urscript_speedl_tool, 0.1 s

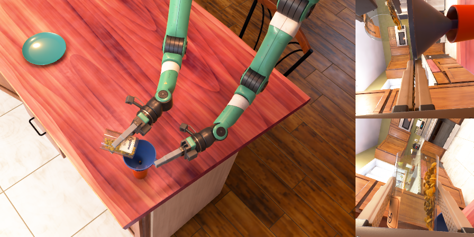R -138 1127 563, -64 0 -77, -22 96 19, 68. L 6 1196 539, -86 0 -52, 0 100 0, 1. Base. Camera 1355, 5 86 51, 100 -6 0

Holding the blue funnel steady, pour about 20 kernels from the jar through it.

speedl(in_tool([-0.004, 0.006, 0.000, -0.03, -0.01, 0.06]), a=5) # right
rq_move(70) # right
speedl(in_tool([0.000, 0.000, 0.000, 0.00, 0.00, 0.00]), a=5) # left
rq_move(255) # left
set_base([0.000, 0.000, 0.00])
